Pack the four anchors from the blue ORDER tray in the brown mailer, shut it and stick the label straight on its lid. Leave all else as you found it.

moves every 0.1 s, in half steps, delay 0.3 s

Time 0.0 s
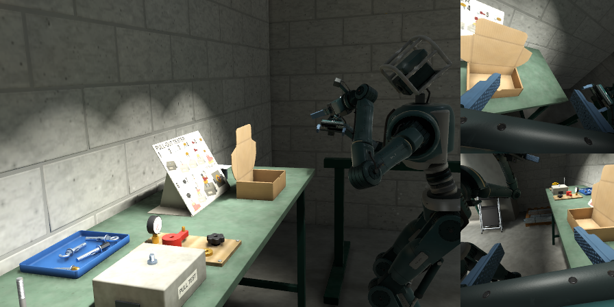C510 R617574772469516406405487529110e693607810 L585539679444531577572473564110e605585597

hold
L495500496500498500500
L488498491498492501500
L475494480496484500500
L460490468496476500500
L448488458494470501500
L443486454494464501500
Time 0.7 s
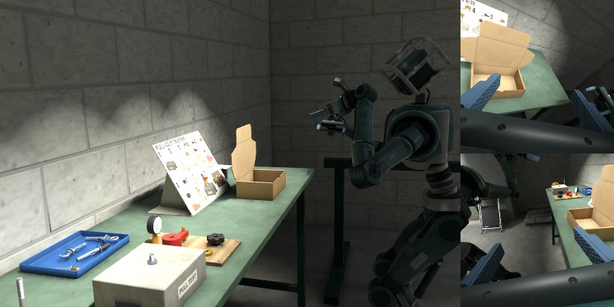C510 R617574772469516406405487529110e693607810 L583538677441532574569474567110e605584597

L442484453494462501500
L443486450492464502500e499470494
L442486448492464502500
L441486451494462501500
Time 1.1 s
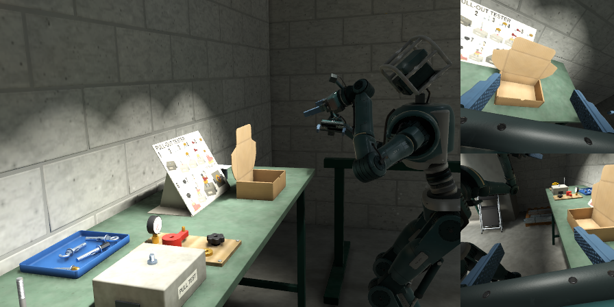C510 R617574772469516406405487529110e693607810 L570535667423535553548478585110e607575591

L444484452494462501500
L446484451494464501500
L446486451491464501500
L446486451491464501500e488474511
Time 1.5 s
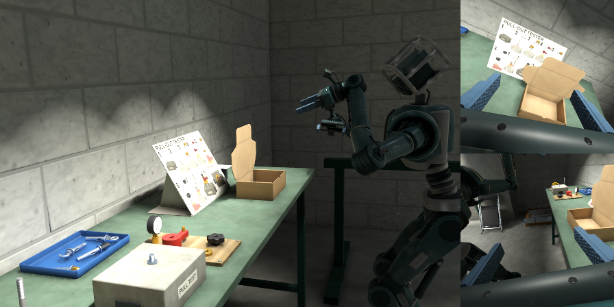C510 R617573772469516406405487529110e693607810 L558533657412536530526483595110e606571591

L446486451494464501500e497466502
L448486450494462501500e497464499
Re500498500 L448484450492462502500e494466506
L449484451492464502500e493470511
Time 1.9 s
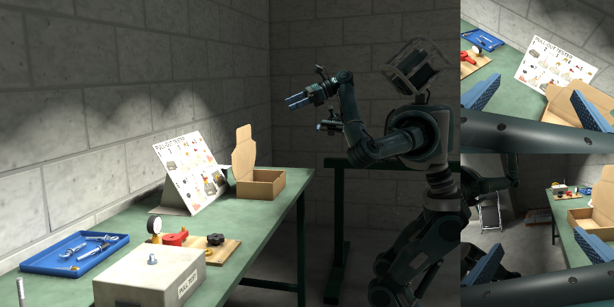C510 R617574772469516406405487529110e693607810 L545529644407537499495490599110e603564594

L449486451492464502500e493470511
L450486453494464501500e492464514
L450484453494464501500e491464517
L450484453492464502500e488466523
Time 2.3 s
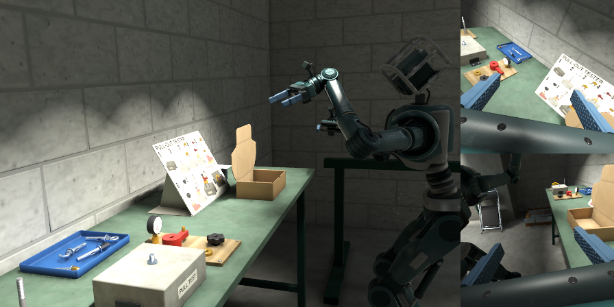C510 R617574772469516406405487529110e693607810 L534526634410535473470496595110e602558595

L453486455492466502500e487468526
L458488460494468501500e488466528
L466490469496476500500e492468523
L476492479496484500500e498480513
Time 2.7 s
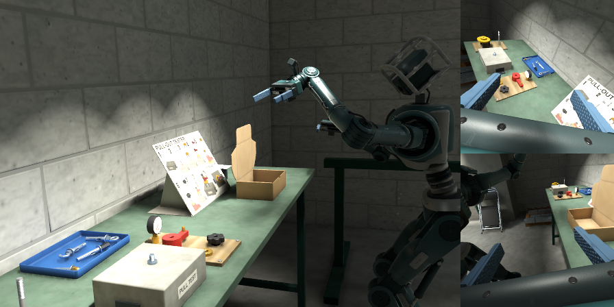C510 R617574772469516406405487529110e694607810 L522522622423531444442501581110e599549601

L489496488498492501500e498490508
Le499496503
hold
hold
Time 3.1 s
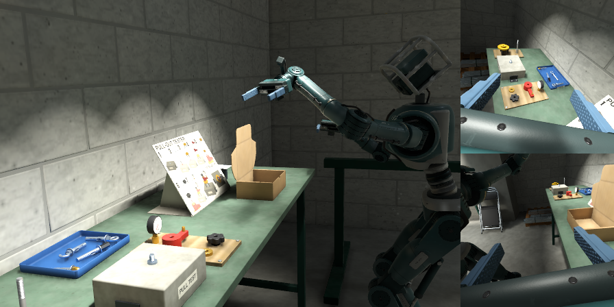C510 R617574772469516406405487529110e693607810 L517520616432529433431503572110e598544605

L499502503500500500497
R499502503501504497500 L501508506502502496500
R499502505500508496495 L503516510505504493488e504496495
R500504512499516491500 L508528518508508486500e506490494
R498508517500524484495 L513540527513512479490e508490493
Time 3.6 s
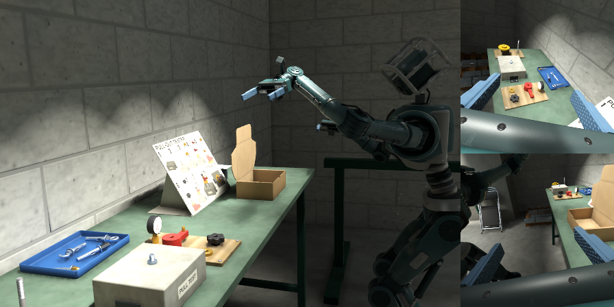C510 R617574772469516406405487530110e694607810 L517521616431529433431503572107e598543605

R496510521501528481500 L516546532515514475500e508488493
R496510521501530481496 L520552535516516472491e508492491
R497508523501532481500 L520554535518516471500
R498510524500532479495 L520554535518516471492
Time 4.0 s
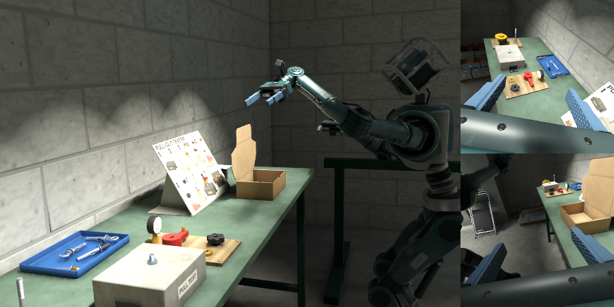C510 R616575775457520412410496543101e701606812 L519528621432543441437506577088e599541603

R498510524500530479500 L519552537518514471500
R498510524501530481496 L521552536517514469494
R500510523501530481500 L521552536517516469500
R500510523501532481496 L521552536518516471495
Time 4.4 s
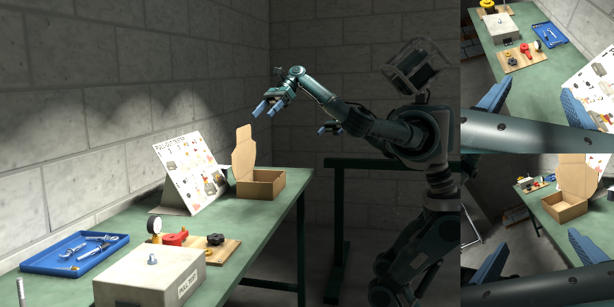C510 R616577780441528424423509563092e711602815 L523540629437564456448507585072e599542603

R500512523500532479500 L523552535518514471500
R501512525500530479496e527470510 L522550534518514471500
R502512527502530480500e522468510 L519546533517514474500e499506498
R501510525502532480496 L518540531516514477500e502498496
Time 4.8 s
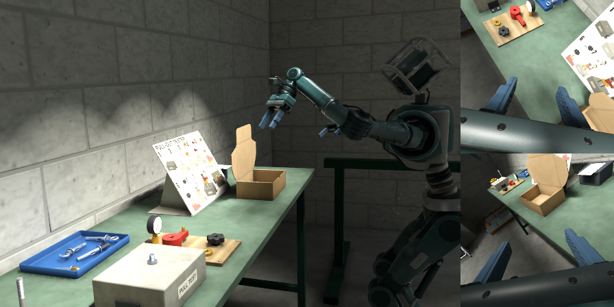C510 R615579784431537438439517578084e717598817 L528550636448580470458506591061e599544603

R502512524500532479500 L515528521511510482500
R502512524500530479497 L510518513506506490500
R503512526501530481500 L504508507504502495500
R503510526501532481500
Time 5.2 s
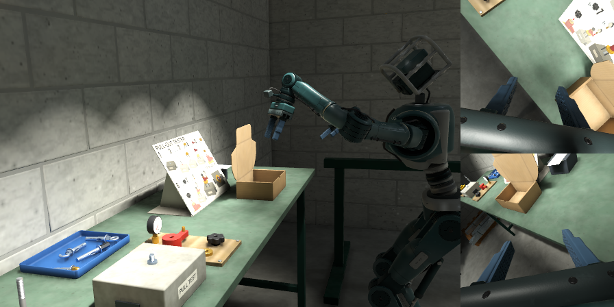C510 R616582790424550458466525591076e724588820 L533561644464593488469501595061e598546603

R505510525500532479500 L500500500
R505512525501530478496
R505512525502530480500
R505510525501530481500
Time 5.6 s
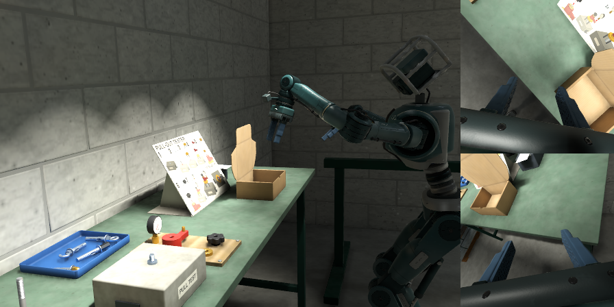C510 R616584796424561476493528596073e725580822 L533563645467594490471500596061e598546603

R506510522500532479500
R506510522500532479497
R507510524500530479500
R507512524501530478500
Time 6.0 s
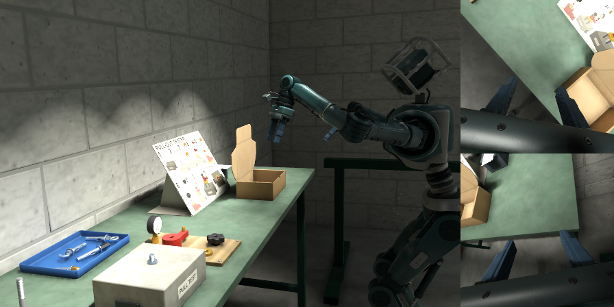C510 R618587801431572494520527594069e719579823 L533563645467594490471500596061e598546603

R507512524502530480500
R509510523501530481497
R509508523500532479500
R508508521501532478500e457494502
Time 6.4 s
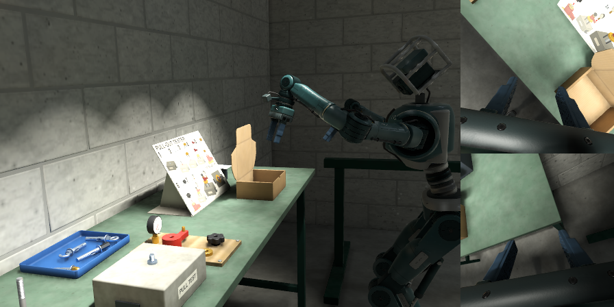C510 R619589807444582509545521587066e710580824 L533563645467594490471500596061e598546603

R508510521502530480500e467480503
R510508522502530480500e475472505
R511508519501528481500e477470504
R508506518500526484497e480478502
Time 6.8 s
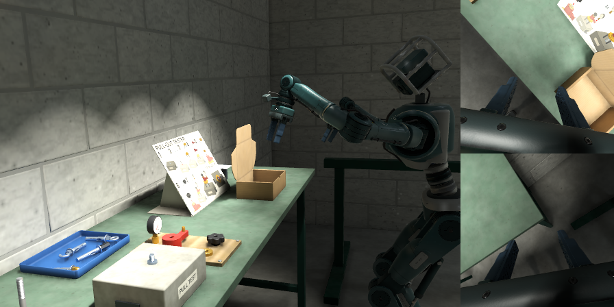C510 R621591811459589520565514575063e703580824 L533563645467594490471500596061e598546603

R505504513500518488500e484484500
R504504507500512493500e491488501
R502502503
hold
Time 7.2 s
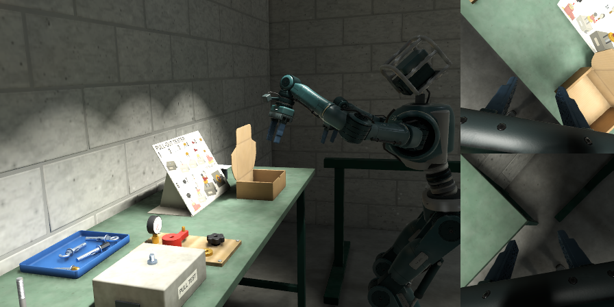C510 R623592816477593528581503559060e698574825 L533563645467594490471500596061e598546603

hold
hold
hold
hold
B500502499
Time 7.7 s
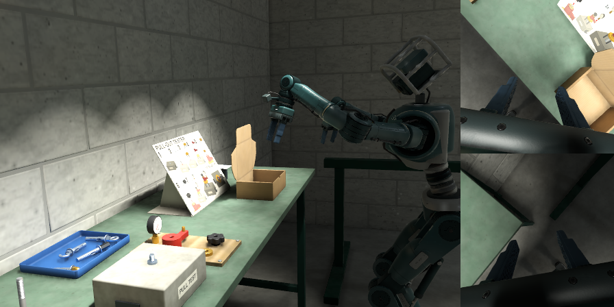C510 R623593817481594529584500555060e697573825 L533563645467594490471500596061e598546603

B501505499
B501507498
B501509497
B502511496
B502513496
B502515496
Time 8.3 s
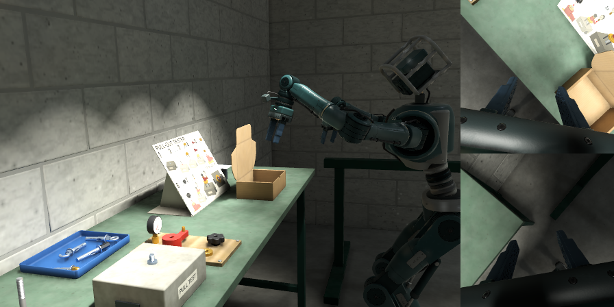C510 R622593815481594529584500554060e696573822 L532563644467594490471500596061e596546601

B503517495
B504519494
B504521493
B503523493
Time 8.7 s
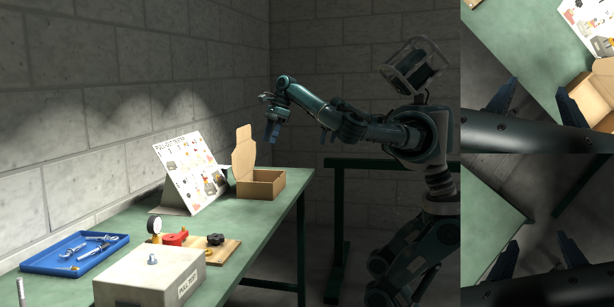C510 R621593811481594529585500553060e694573817 L528563641467594491472500596061e591546597

B503525492
B504527492
B505529491
B505530491
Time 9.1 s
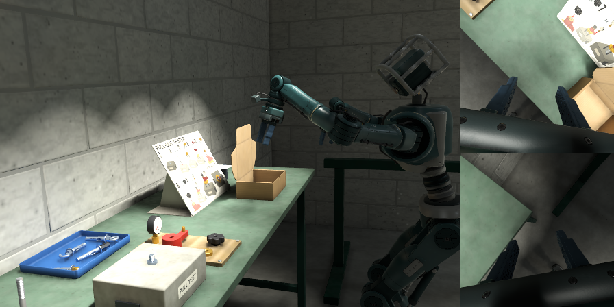C510 R618593804482594530586500551060e692573808 L522563636467594492474500597061e584546591

B505531490
B505532490
B506534490
B506535489
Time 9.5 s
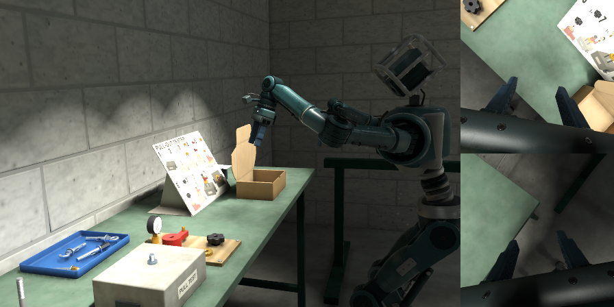C510 R614593795483594530587500549060e688573797 L513563630467594492477500597061e574546583

B506536489
B506536489
B506537488
B506538488
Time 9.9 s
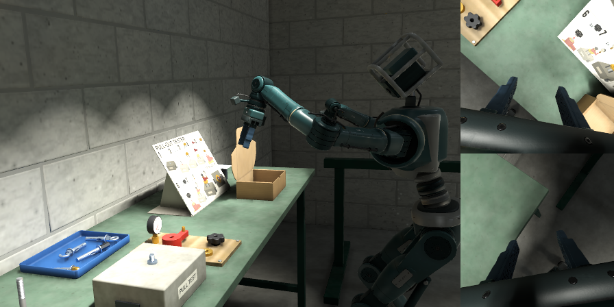C510 R610593786484594531589500546060e684573787 L504563624466594493480500598061e565546576

B507539488
B507539488
B506539488
B506540488
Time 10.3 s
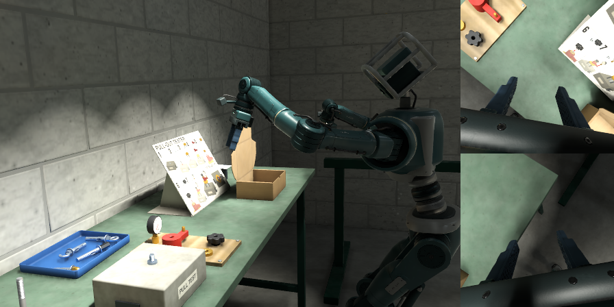C510 R604593774485594531590500543060e677573770 L491563616466594495484500599061e548546564

B507540487
B507539487
B506539488
B506539488
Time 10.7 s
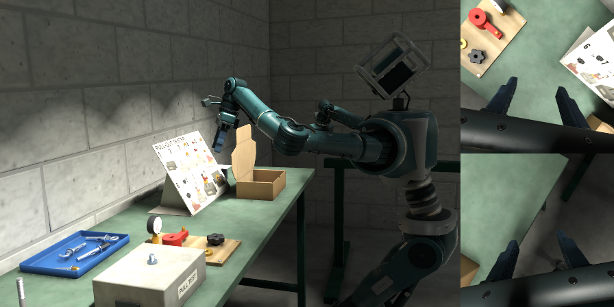C510 R597593762486594532592500539060e670573756 L479563609466594496488500599061e533546555

B506538488
B506537489
B506537489
B506536489
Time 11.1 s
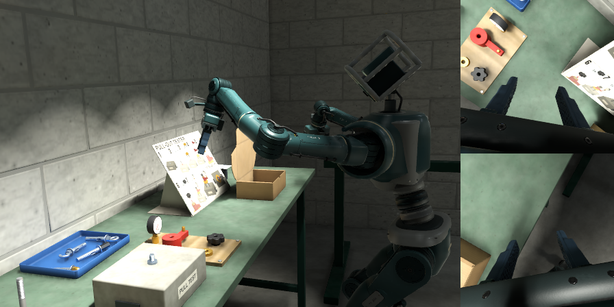C510 R590593751487594532593500536060e663573742 L466563602466594497492500600061e519546547

B506535489
B506534489
B506533490
B505531490
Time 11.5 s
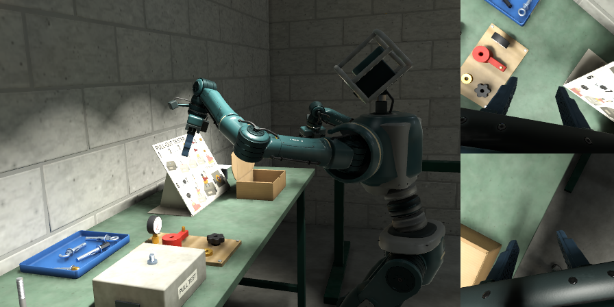C510 R583593741489594533595500532060e656573729 L454563596466594499495500600061e505546539

B505530491
B504528491
B504527492
B504525492
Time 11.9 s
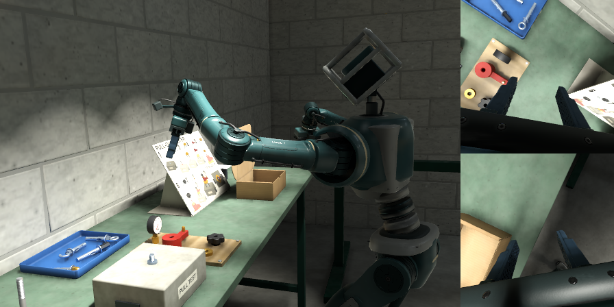C510 R577593732490594533596500529060e649573719 L443563592466594500498500600061e493546533

B504523493
B504522493
B503520494
B503518494
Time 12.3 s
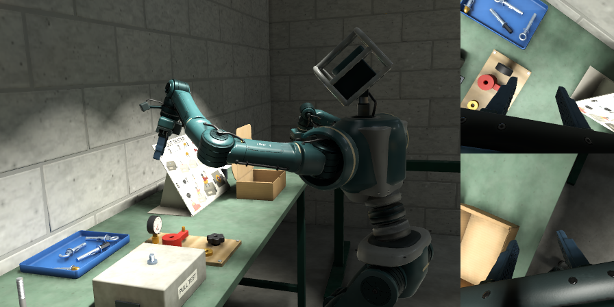C510 R572593725491594533596500527060e644573710 L435563588466594501501500600061e483546529

B502515495
B502513496
B502511497
B502509497
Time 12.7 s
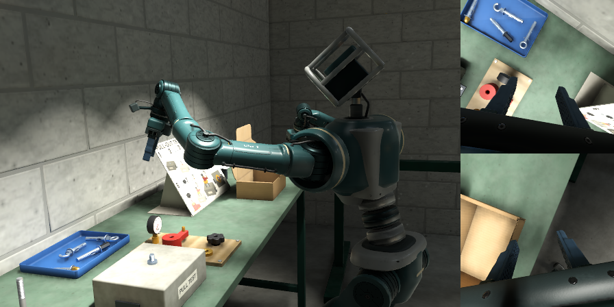C510 R568593720491594533597500525060e640573704 L428563586466594501503500600061e476546525

B501507498
B500505499
hold
hold
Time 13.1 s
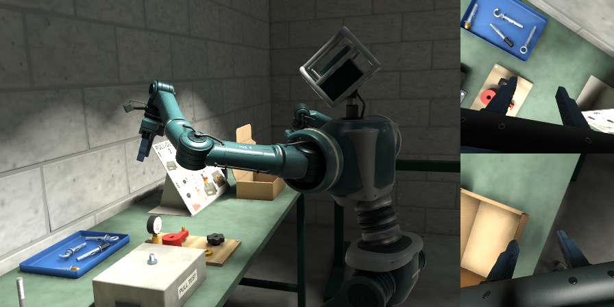C510 R566593718492594534597500524060e638573702 L425563585466594502503500600061e472546524

hold
hold
hold
L494506494502496499500
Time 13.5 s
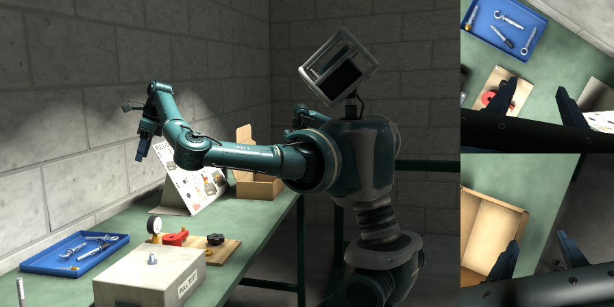C510 R565593717492594533597500524060e638573701 L424563584466594502504500600061e471546523

L487514486502490499500
L477526472504482500500
L468536461506474499500
L461542453508468498500
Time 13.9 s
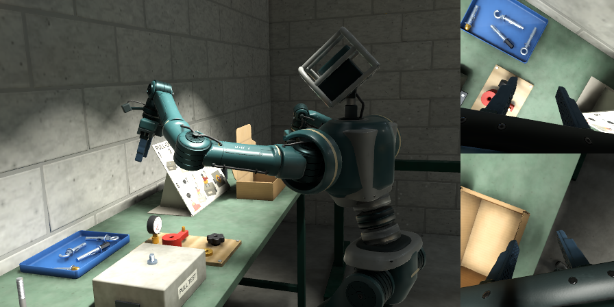C510 R565593717491594533597500524060e638573701 L423564584466594501501499600061e472547523

L457546451508466498500
L455548450509464499500
L455548447509464499500
L455548447508466498500
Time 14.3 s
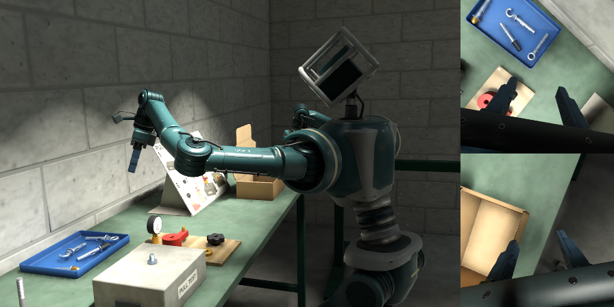C510 R565593717491594533597500524060e638573701 L416572574467594499480494598061e472551517

L455548450510466497500
L455548450511464498500
L456548449509464499500
L456548449508466498500
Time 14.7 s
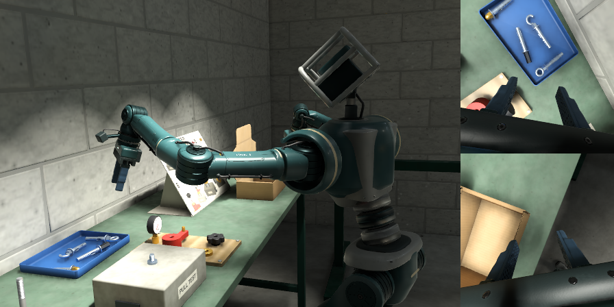C510 R565593717491594533597500524060e638573701 L406583563469595497455488589061e473555514

L457548451508466498500
L460544456509468499500
L465538460507472500500
L474528471504478500500
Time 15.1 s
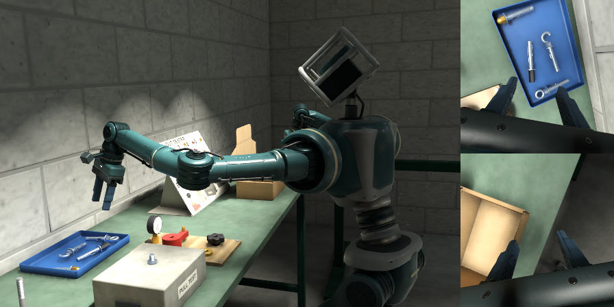C510 R565593717491594533597500524060e638573701 L396594551472596495433484572061e473558514

L483518482502486499500
L493508492
hold
hold
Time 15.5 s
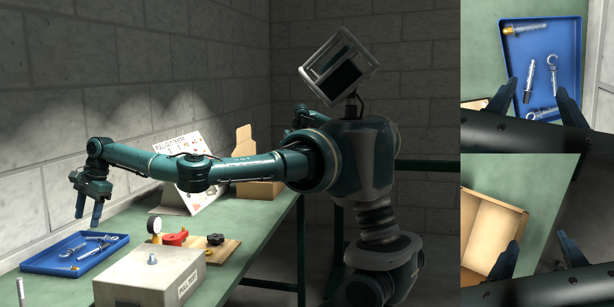C510 R565593717492594534597500524060e638573701 L390601543473596494420481557061e472560516

hold
L499508503500500500495
L502518508500500500482
L505532513
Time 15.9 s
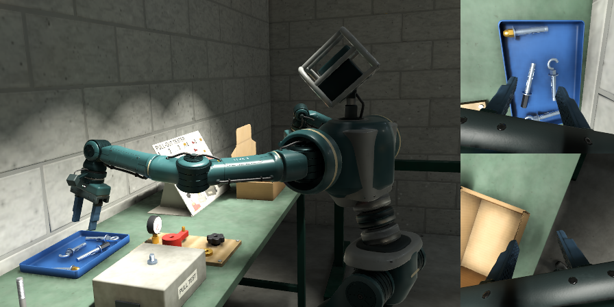C510 R565593717492594534597500524060e638573701 L389602542473596494419481556061e472560516

L507546517500500500478
L508558521
L509562523500502500491
L507560517
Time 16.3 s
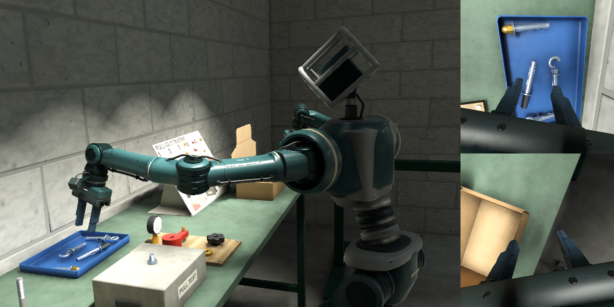C510 R565593717492594533597500524060e638573701 L390607544473596494419481556039e472562516

L504556507502500499500
L501544502
L500528500
L500514500
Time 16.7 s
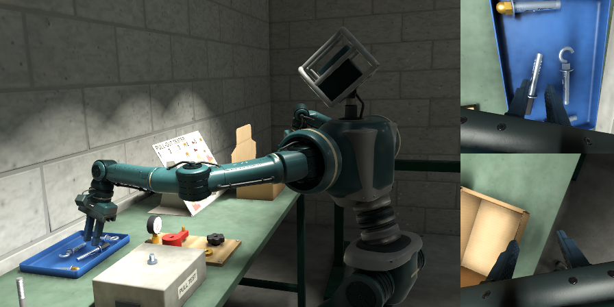C510 R565593717492594533597500524060e638573701 L391619548473596494420481557025e472566516

hold
hold
L500502500500500500475
hold
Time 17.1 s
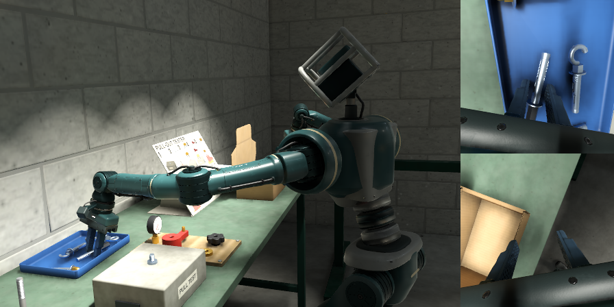C510 R565593717491594533597500524060e638573701 L392626548473596494420481556025e472568516

hold
hold
hold
hold
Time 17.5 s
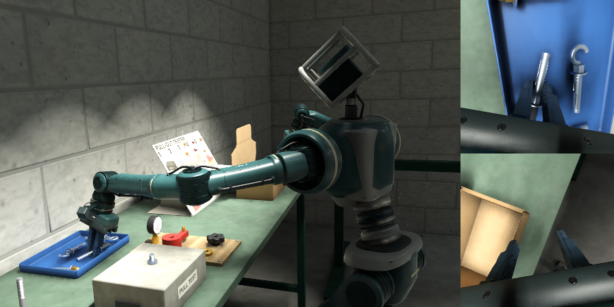C510 R565593717492594533597500524060e638573701 L392626548473596494420481556013e473568516

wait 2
R502490496 L500488500e501488497
R509478492e505480501 L501472502
R518458487e513464502 L515450510498504501500
R524438481e517452502 L534440522498508501500
R529422474e514442501 L558454540497514499500
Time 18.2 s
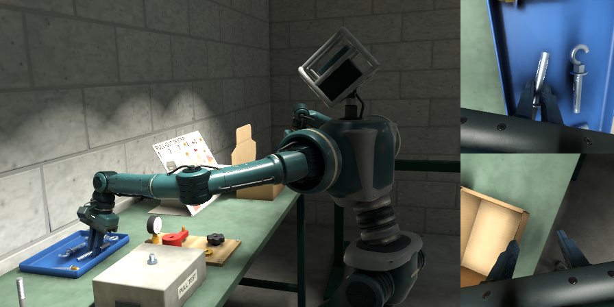C510 R565592717492594533597500524060e637573701 L392625548473596494420481556012e472567516

R532416472 L577476553497518499500
R530422476e523430491 L585486559496520500500
R526434478e527426487 L589486562497520499500
R519452484e521448488 L589486562497520499500
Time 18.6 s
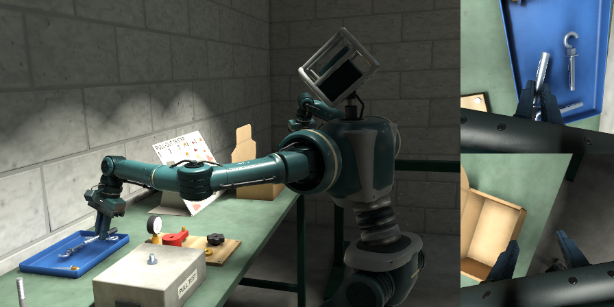C510 R571577712491594534597500524060e641560701 L401614555472596495425482563012e475563509

R511470491e509470492 L586486561497520499500
R505486497 L586486561496520498500
L587486563496520498500
L587488563497520499500
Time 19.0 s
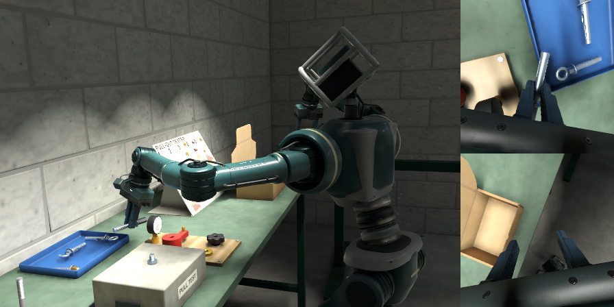C510 R576564708492594534597500524060e646548698 L420611569471596497435483574012e476563507

L586488564497520499500
L586488564496520500500
L584488565496520500500
L582488566497520499500e482490557
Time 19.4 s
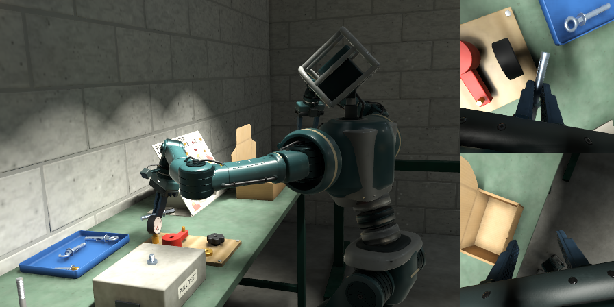C510 R576563707492594534597500524060e646547698 L439608583471596499447485584012e474563512

L581488568497520499500
L581488571497522499500
L579490572496522498500
L576492571496520498500
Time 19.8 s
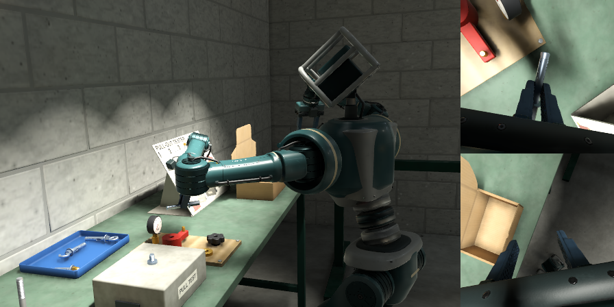C510 R576563707492594534597500524060e646548698 L458606598471596501461488591012e470561525

L575492574497520499500
L575490577497520499500e506478594
L575490577497520499500e512466592
L574492575497520499500e520474595
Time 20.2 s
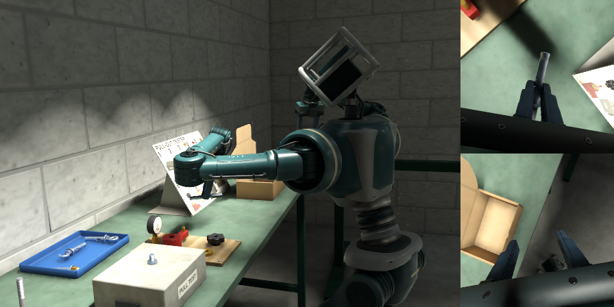C510 R576563707492594534597500524060e646548698 L475604614472596502476491597012e468561544

L575492577497520499500e526480593
L573492578497520499500e534468591
L575492577497520499500e541468587
L571492579498522501500
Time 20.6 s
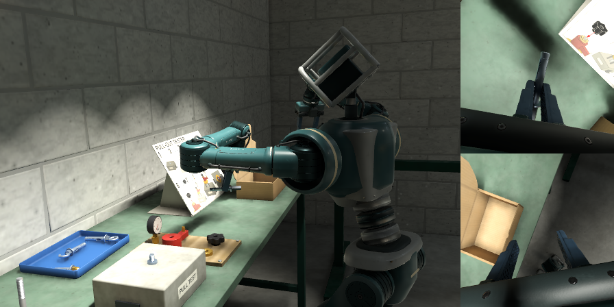C510 R576563707492594534597500524060e646548698 L492602631473596504491493599012e473555566

L568494581497522499500
L564494586497520499500
L559496590499520498500
L548502595499522498500
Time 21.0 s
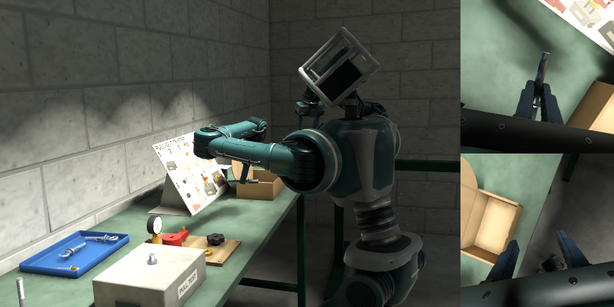C510 R576563707492594534597500524060e646548698 L508600649473596506507496600012e483550585

L537506599497522499500
L525508594498520501500
L515510586500516500500
L507508563500512500500
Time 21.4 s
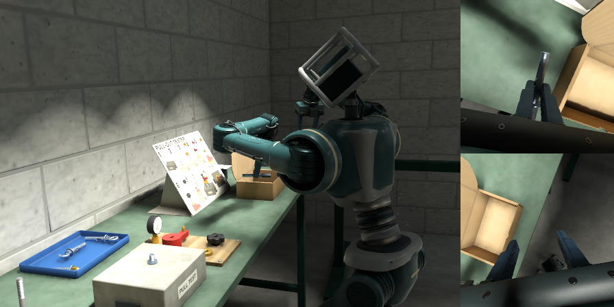C510 R576563707492594534597500524060e646548698 L520600669475597507523499597012e499550602

L503504540500508500500
L499502519
hold
hold
